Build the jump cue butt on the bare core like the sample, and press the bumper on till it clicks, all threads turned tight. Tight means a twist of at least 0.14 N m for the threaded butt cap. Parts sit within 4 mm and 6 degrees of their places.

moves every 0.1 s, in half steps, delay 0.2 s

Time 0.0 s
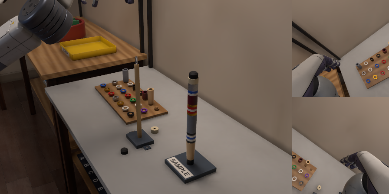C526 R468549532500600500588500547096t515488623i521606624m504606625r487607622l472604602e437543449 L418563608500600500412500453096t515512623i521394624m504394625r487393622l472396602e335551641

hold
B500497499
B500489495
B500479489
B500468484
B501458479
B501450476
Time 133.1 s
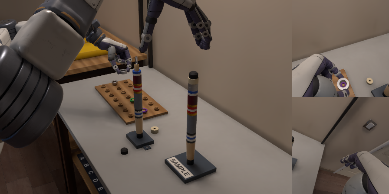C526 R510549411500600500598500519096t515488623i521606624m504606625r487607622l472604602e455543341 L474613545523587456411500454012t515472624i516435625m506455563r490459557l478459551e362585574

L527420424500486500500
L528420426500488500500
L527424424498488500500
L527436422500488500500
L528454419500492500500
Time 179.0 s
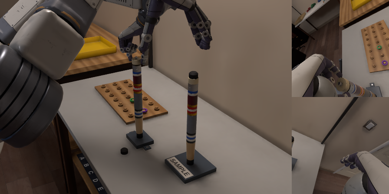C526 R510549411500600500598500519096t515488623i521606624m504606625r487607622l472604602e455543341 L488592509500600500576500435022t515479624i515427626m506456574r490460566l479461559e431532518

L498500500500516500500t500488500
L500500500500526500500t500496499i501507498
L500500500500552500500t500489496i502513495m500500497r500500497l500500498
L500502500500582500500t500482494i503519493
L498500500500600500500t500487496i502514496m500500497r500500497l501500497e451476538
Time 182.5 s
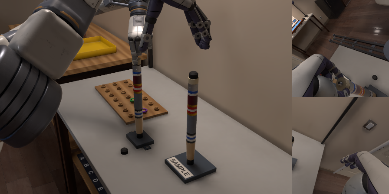C526 R509549411500600500598500519096t515488623i521606624m504606625r487607622l472604602e455543341 L487592508501600500520500598012t517472624i516434626m507455563r490458556l478458551e424565553

L504500501500552502500
hold
hold
hold
L502502500500500500500
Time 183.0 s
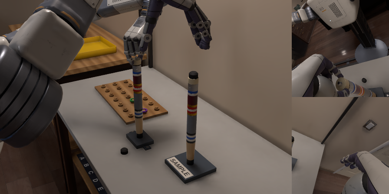C526 R509549411500600500598500519096t515488623i521606624m504606625r487607622l472604602e455543341 L487592509501600500566499575012t515472624i516434626m507455563r490457556l478458551e432563545

hold
hold
hold
L504500499500496502500t499486496
L506500499500486502500t500493498i501509498
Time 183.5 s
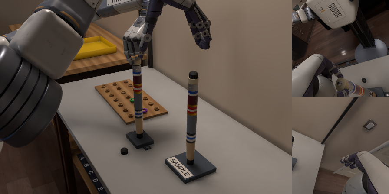C526 R509549411500600500598500519096t515488623i521606624m504606625r487607622l472604602e455543341 L487592509501600500566499575012t515472624i516434626m507455563r490457556l478458551e432564545

L506498499499470502500t500501500i500499500
L506498501499438502500t500502500i500498500
L504500501500406500500t500504500i500496500e434500561
L502500501500390500500t499506500i499496499m500501503r500501502l500501501
L498498500498384500500t500505500i499496499m500501507r500503504l501503503e408490563
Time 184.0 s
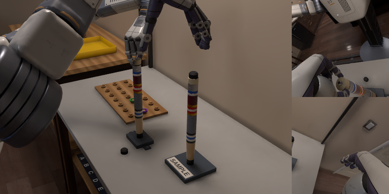C526 R510550411500600500598500519096t515488623i521606624m504606625r487607622l472604602e455543341 L488592509500600500540499592016t515473624i516431626m507455563r490457556l478458551e424564552

L498498500496384501500i499498500m500502507r500502506l500502505
L498498500498386500500m500500507r500500504l500501503
L500500500498388500500m500500505r500500503l500500502e429482529
L500500498498394499500r500500502l501500502e440464514
L500500498498400499500r500500502
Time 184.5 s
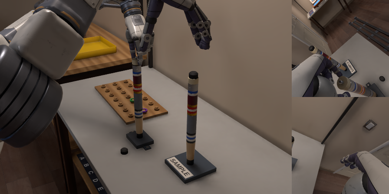C526 R510549411500600500598500519096t515488623i521606624m504606625r487607622l472604602e455543341 L488592509500600501443499582022t515479624i515427626m507457571r490459562l478461556e403561564

L500500500498402499500r500500502e475452489
L500500500500400500500r500500502l500500502
L502498500500398500500
L502500500500396500500l500500502e530438454
L500500500500392500500r500501501
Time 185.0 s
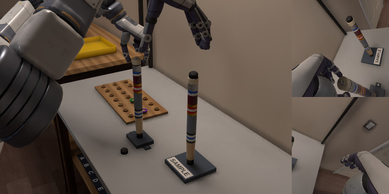C526 R510549412500600500598500519096t515488623i521606624m504606625r487607622l472604602e455543341 L487592509500600500400500506022t515479624i515427626m507457574r490459565l479461558e399548561

L500500500500386500500e556432425
L502500500500386500500
L501500498500386502500e568454412
L500502498500388502500
L500500498500386502500e562472407
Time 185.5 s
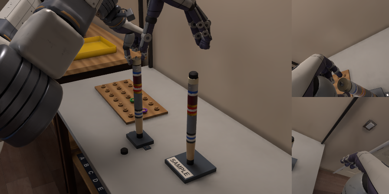C526 R509549411500600500598500519096t515488623i521606624m504606625r487607622l472604602e455543341 L488592509501600500440500420022t515479624i515427626m507457574r490460566l479461560e412533543

L500502498499386502500
L501500498500386502500e557502429
L500502500500388502500
L500500500500400500500e543518457
L500500500500426500500e527510467
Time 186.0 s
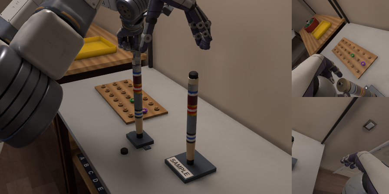C526 R509549411500600500598500519096t515488623i521606624m504606625r487607622l472604602e455543341 L488592509500600500537500407022t515479624i515427626m507457574r490460566l479461560e427531524

L500500500500456500500e512500474
L500500498
L500500498500494500500
L500500500
hold
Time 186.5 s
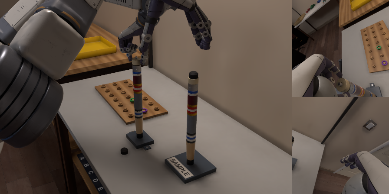C526 R510549411500600500598500519096t515488623i521606624m504606625r487607622l472604602e455543341 L488592508500600500576500434022t515479624i515427626m507457574r490460566l479461560e431533518

hold
hold
L500500500500506500500t500491500i500511500
L500500500500510500500t500489500i501513500
L500500500500518500500t500489500i501514499
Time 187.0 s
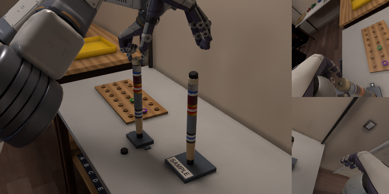C526 R510549411500600500598500519096t515488623i521606624m504606625r487607622l472604602e455543341 L488592509500600500575500434020t515477624i515429626m507457574r490460566l479461560e431533518

L500500500500530500500t500499500i500505499
L498500500500558500500t500492497i501511496m500500499r500499498l500500499
L500502500500582500500t501485495i503516494m500500497r500500497l501500497e461476528
L500500500500574500500t501482495i503518494
L500498500500552500500m500500497r500500497
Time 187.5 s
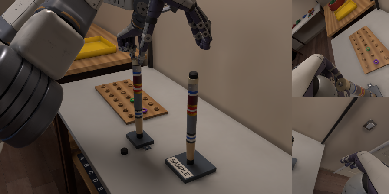C526 R510550411500600500598500519096t515488623i521606624m504606625r487607622l472604602e455543341 L488592509500600500543500410013t516474624i515436625m507456573r490460564l479461559e426529522

L500498500500538500500t499487497i502512497m500500497r500500497l501500497
L500498500500534500500t498492498i501508498m500500497
L500498500500534500500m500500497r500500497
L500500500500540500500m500500497r500500497l500500498
L500500502500562500500m500500497e462496540
